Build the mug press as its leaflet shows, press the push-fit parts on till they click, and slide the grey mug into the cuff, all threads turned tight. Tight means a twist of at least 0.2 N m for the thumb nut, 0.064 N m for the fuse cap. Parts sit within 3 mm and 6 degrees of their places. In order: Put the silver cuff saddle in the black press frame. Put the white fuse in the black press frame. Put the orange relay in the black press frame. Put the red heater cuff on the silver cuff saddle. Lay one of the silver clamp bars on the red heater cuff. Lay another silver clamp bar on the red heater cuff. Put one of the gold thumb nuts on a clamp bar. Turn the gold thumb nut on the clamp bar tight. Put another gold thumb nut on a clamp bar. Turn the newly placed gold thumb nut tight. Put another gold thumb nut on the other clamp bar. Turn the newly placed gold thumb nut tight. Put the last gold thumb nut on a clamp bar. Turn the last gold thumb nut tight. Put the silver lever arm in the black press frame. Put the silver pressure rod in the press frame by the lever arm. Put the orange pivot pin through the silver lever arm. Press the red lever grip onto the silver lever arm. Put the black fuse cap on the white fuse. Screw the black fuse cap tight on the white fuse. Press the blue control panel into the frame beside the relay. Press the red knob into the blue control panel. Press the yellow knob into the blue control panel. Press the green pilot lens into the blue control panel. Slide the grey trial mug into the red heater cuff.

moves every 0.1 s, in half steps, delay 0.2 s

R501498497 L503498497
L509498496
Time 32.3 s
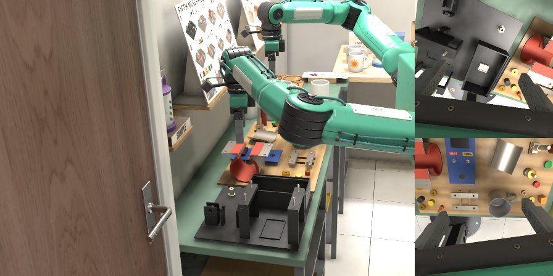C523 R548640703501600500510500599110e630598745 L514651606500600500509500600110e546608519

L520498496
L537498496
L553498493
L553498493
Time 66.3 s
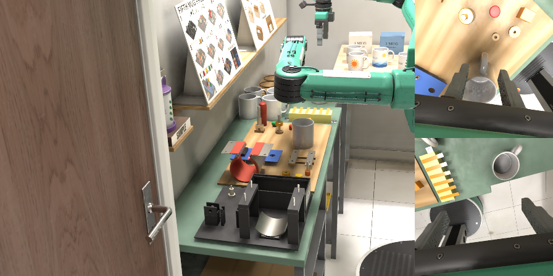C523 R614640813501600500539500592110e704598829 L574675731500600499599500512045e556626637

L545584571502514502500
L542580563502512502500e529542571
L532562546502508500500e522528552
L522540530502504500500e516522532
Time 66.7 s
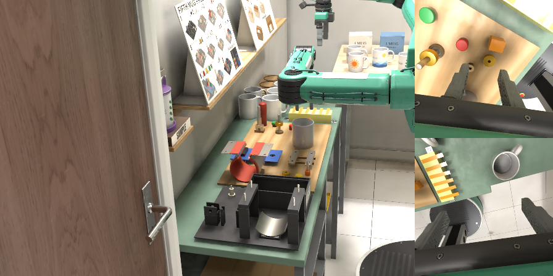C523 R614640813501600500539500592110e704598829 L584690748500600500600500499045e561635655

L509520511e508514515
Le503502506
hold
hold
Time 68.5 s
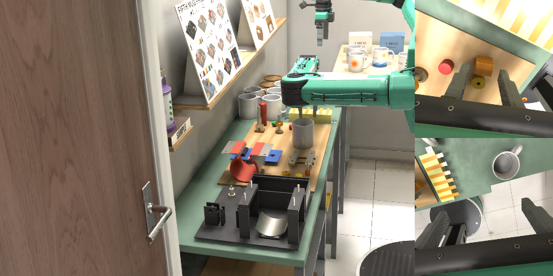C523 R614640813501600500539500592110e704598829 L587700753500600500600500495045e564640663

L502520498
L502512498500500500500
hold
hold
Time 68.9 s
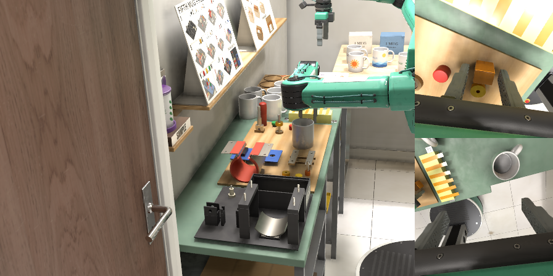C523 R614640813501600500539500592110e704598829 L588705753499600500600501493045e565643663

L500498498500500500460
L500498498500500500460
L502498498500500500468
hold
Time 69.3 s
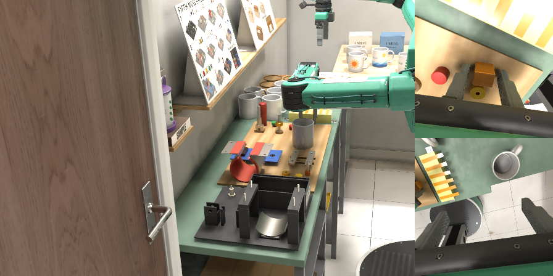C523 R614640813501600500539500592110e704598829 L588706753500600500600500493032e565644663

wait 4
L500488498
L500476498
L500460498
L502450498
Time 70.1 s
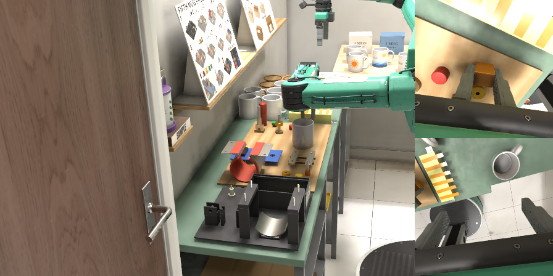C523 R614640813501600500539500592110e704598829 L588706753500600500600500493027e565643663

L502452498
L501466496
L502482498
hold
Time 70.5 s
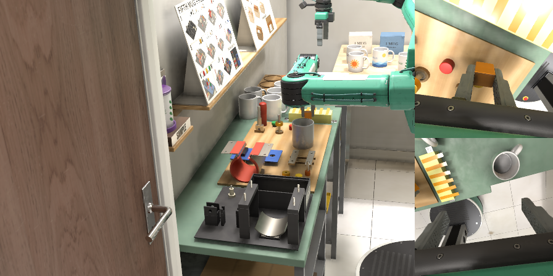C523 R614640813501600500539500592110e704598829 L588697753500600500600500493027e564639663

L502498498
hold
L499496494
L496490484500498500500
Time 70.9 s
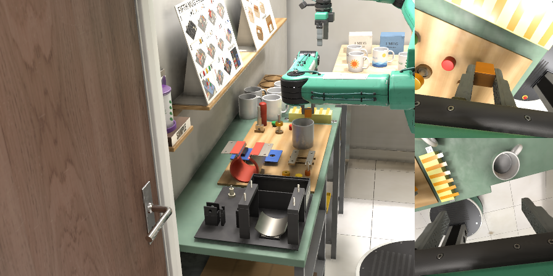C523 R614640813501600500539500592110e704598829 L588695753500600500600500493027e564638663

L490480467500496500500e486482471
L483462440500492500500e477476444
Re496498500 L473448415500488500500e470474421
L470440399500484500500e468472405
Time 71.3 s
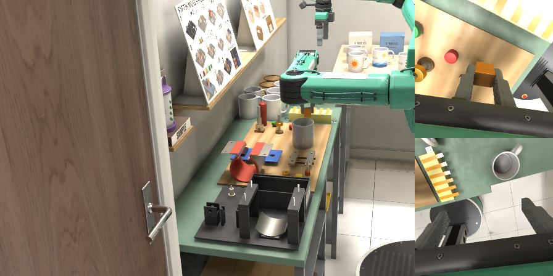C523 R614640813501600499539500592110e704598829 L586693749500600500600500495027e563637660

L467438393500484500500e474470400
L465432395500484500500
L467434393498484500500
L467434391498484498500
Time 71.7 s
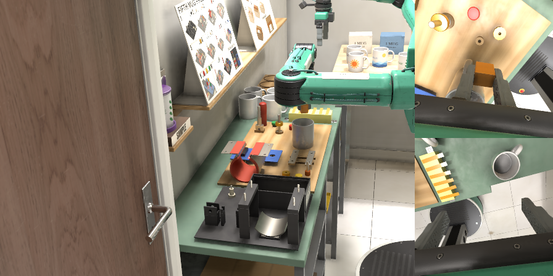C523 R614640813501600500539500592110e704598829 L579680729499600501600501506027e556631641

L467436391498484498500
L467438391500482500500
L467444391500480500500e511472394
L464460388498474500500
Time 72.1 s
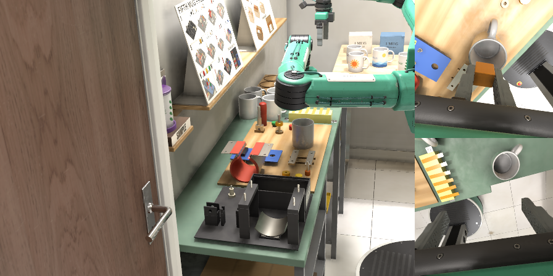C523 R614640813501600499539500592110e704598829 L572667707500600500598500517027e554625619

L463474382498466498500
L463490380500460498500
L461496378500456500500
L463498376498454500500
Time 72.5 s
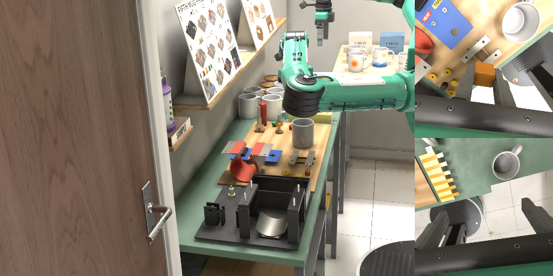C523 R614640813501600499539500592110e705598829 L565660684500600500593500537027e558622595

L463498376498454500500e553506393
L463498378500456500500e560504398
L463498380500456500500e564508401
L463500382500456500500e566512411
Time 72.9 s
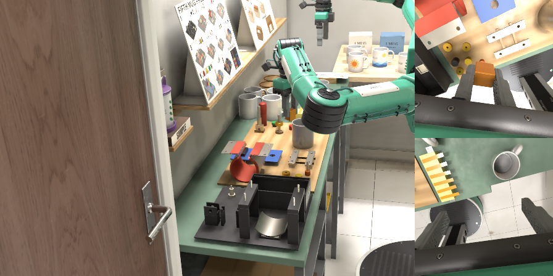C523 R614640813501600500539500592110e704598829 L556660658500600500576500565027e567624571

L464508384498458500500
L467530395498464500500
L473554409498470500500
L479580424500478500500
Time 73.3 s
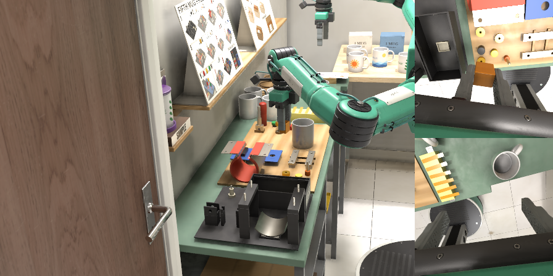C523 R614640812501600500539500592110e704598829 L548661634500600501553499585027e581626551

L482596432500482502500
L482604436500484502500
L483602440500486502500
L485594447500488500500
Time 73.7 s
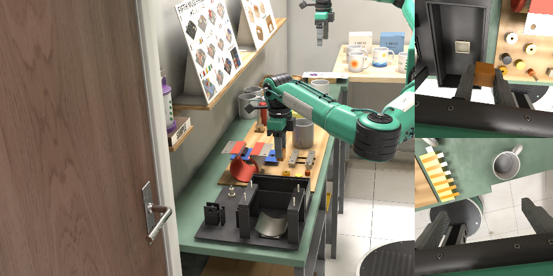C523 R614640812501600500539500592110e704598829 L543679619500600501538499592027e592631541

L491578459498490500500
L495554474
L499530490500498502500
L502510498
